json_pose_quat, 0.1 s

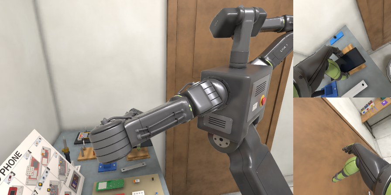R 215 -383 586, 82 -55 -14, -57 -80 -20, 96, tips 15 -12 123, 21 106 124, 4 106 125, -13 107 122, -28 104 102. L 367 234 81, 2 0 -100, -84 54 -2, 63, tips 15 -9 124, 23 -86 125, 6 -86 125, -10 -43 56, -22 -42 51. Base. Camera -229 715 578, 69 -65 -32, -69 -73 -2
{"right": {"position": [0.215, -0.383, 0.586], "rotation": [0.125, 0.697, -0.294, 0.642], "gripper": 0.096, "thumb": [0.015, -0.012, 0.123], "index": [0.021, 0.106, 0.124], "middle": [0.004, 0.106, 0.125], "ring": [-0.013, 0.107, 0.122], "little": [-0.028, 0.104, 0.102]}, "left": {"position": [0.367, 0.234, 0.081], "rotation": [0.008, -0.480, 0.877, -0.006], "gripper": 0.063, "thumb": [0.015, -0.009, 0.124], "index": [0.023, -0.086, 0.125], "middle": [0.006, -0.086, 0.125], "ring": [-0.010, -0.043, 0.056], "little": [-0.022, -0.042, 0.051]}, "base": [0.000, 0.000, 0.000]}

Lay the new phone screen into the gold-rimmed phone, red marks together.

{"left": {"gripper": 0.048, "thumb": [0.015, -0.020, 0.124], "index": [0.024, -0.080, 0.125], "middle": [0.006, -0.079, 0.124]}, "base": [0.000, 0.000, -0.003]}
